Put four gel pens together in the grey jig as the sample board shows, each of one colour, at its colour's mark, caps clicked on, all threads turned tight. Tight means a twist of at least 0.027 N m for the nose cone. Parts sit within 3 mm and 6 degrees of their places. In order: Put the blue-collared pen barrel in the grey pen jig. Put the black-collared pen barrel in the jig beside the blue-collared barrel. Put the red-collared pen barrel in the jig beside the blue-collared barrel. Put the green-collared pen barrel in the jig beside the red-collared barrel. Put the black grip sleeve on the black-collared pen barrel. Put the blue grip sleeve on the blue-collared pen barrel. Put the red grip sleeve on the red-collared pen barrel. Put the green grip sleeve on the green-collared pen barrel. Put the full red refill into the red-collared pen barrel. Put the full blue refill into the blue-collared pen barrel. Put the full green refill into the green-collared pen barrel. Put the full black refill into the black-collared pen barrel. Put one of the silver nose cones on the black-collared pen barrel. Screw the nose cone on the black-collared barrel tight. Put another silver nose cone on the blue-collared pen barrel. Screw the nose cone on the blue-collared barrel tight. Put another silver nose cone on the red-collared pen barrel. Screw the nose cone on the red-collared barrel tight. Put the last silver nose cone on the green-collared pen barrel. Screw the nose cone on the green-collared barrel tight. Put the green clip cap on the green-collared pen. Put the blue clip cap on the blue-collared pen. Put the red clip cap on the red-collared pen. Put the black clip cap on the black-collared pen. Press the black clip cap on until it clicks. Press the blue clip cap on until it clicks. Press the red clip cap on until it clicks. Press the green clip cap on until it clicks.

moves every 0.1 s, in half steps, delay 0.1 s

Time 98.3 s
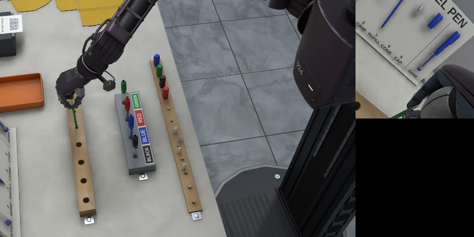C553 R447757448500600500402500480000t512533605i514547605m506537559r491534553l482533548e512687500

R503482498t501505499i501495499
R502464499
R503448501
R513432505e510458518
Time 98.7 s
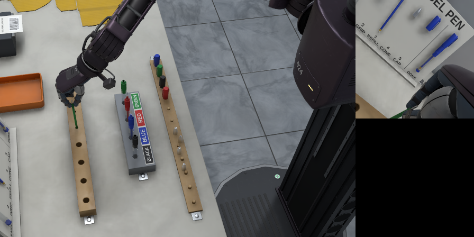C553 R447754448500600500402500480000t513533605i514547606m506537558r491534552l482534547e512685501

R528422517e518448536
R546418532e527446557
R559422540e533450567
R565430545l500500501
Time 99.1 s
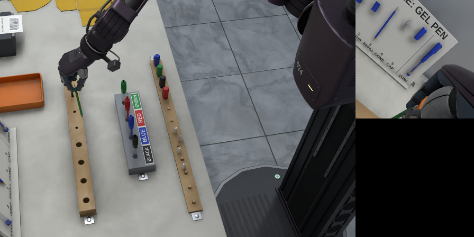C553 R451740451499600500402499480000t513533605i514547606m506537558r491534552l482534547e515677507

R569434547
R573442550
R574450551
R572466548
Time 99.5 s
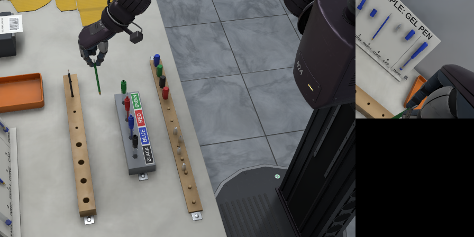C553 R464727460499600500402499480000t513533605i514547606m506537558r491534552l482534547e523670521

R564486544e544496557
R549504532e531504542
R534514521
R518514509
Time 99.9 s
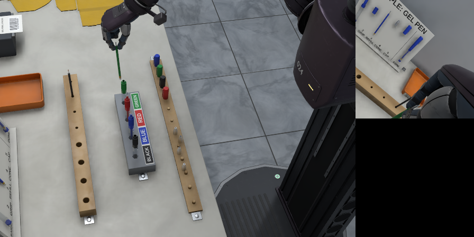C553 R476723469499600500402499480000t513533605i514547606m506537558r491534552l482534548e532669533

hold
hold
R502500499
hold
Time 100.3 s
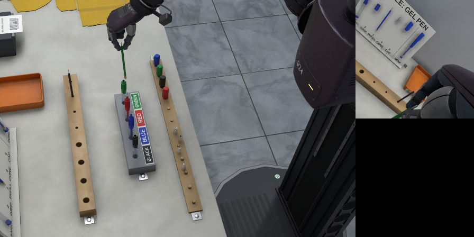C553 R478725471500600500402500480000t513533605i514547606m506537558r491534552l482534548e533670535

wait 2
R503502498499500506500
R506506498497500509500
R507506500497500509500
hold
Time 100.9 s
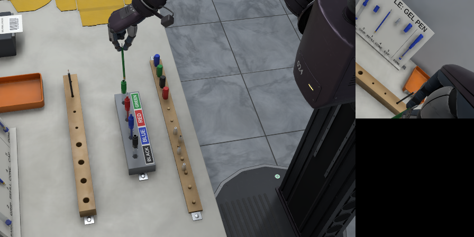C553 R478726471496600499402496480000t513533605i514547606m506537558r491534552l482534548e533671535

R503498498
hold
hold
hold
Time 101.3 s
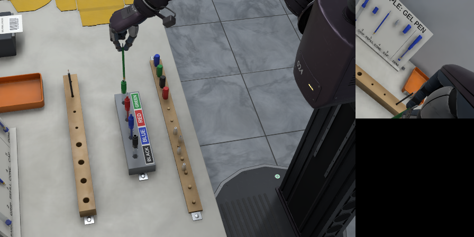C553 R478726471495600498402495480000t513533605i514547606m506537558r491534552l482534548e534672536

hold
R501500497
R499504498
R497508499
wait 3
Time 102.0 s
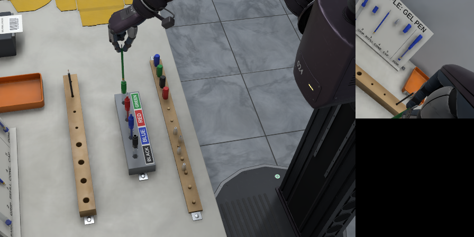C553 R478727471495600498402494480000t513533605i514547606m506537558r491534552l482534548e533672536

R503508498
R503518498
R502532499e494526502
R502542499e493534505
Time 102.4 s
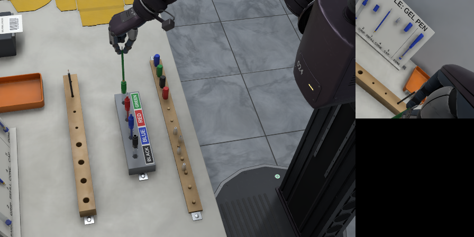C553 R478730471495600498402495480000t513533605i514547606m506537558r491534552l482534548e533673536

R502558499e490534500
R502570499
R503576498
R503574498
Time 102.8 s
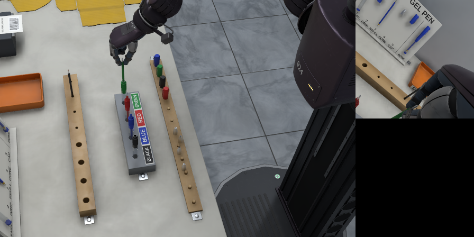C553 R478741471495600498402495480000t513533605i514547606m506537558r491534552l482534548e531679536

R503562498
R502550499
R502534499
R502522499
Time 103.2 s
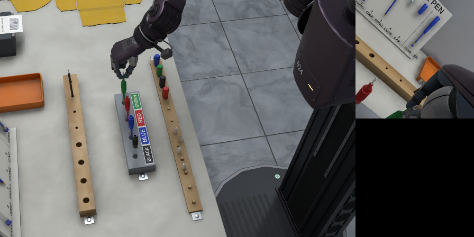C553 R478753471495600498402495480000t513533605i514547606m506537558r491534552l482534548e529685535

R503510498
hold
hold
hold
Rt501503499i500497499
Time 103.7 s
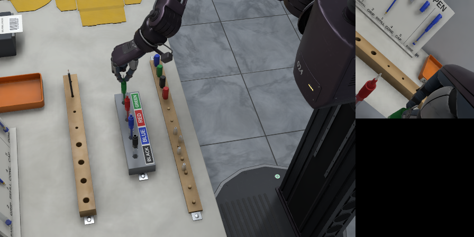C553 R478755471495600498402495480000t513532605i514548606m506537558r491534552l482534548e528687534

Rt500501500i500499500
Rt500499500i500501500
Rt500497500i500503500
Rt500495500i500505500
Rt500493499i499506499m500500502r500500502l500500501
Ri499503499m500500503
Rt500497500m500500502l500500501
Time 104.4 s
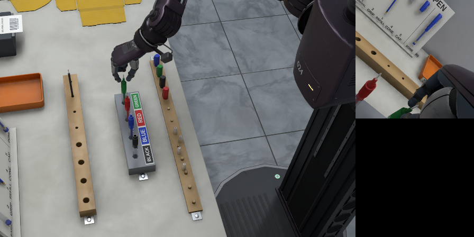C553 R478755471495600498402495480005t513527605i513553606m506537560r491534553l482534548e528687534

Rm500500502r500500502
R501498497
R501494497t500501500l501500501
R502486499
R500474500e506482505
